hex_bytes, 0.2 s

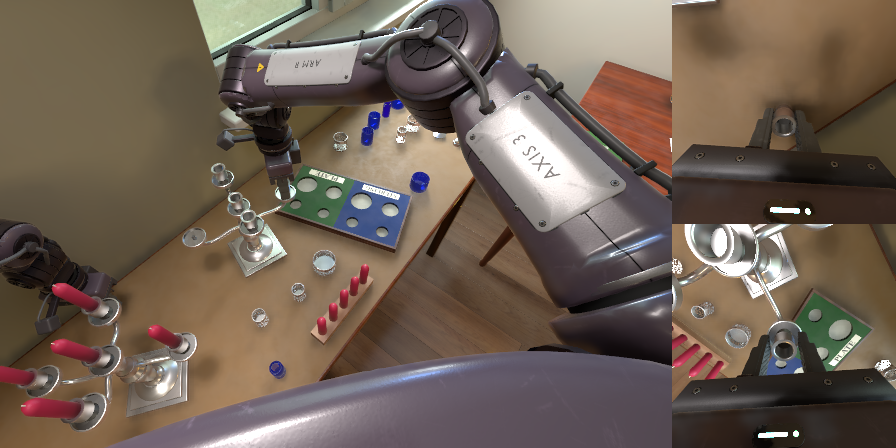R -114 535 456, 0 100 0, -24 0 97, 34. L -511 694 240, 0 100 0, -100 0 -9, 25. Base. Camera 1498, 0 83 55, 100 0 0

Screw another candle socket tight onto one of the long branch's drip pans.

8017F78047FA8022FCB01800800800800800800FFF800800800
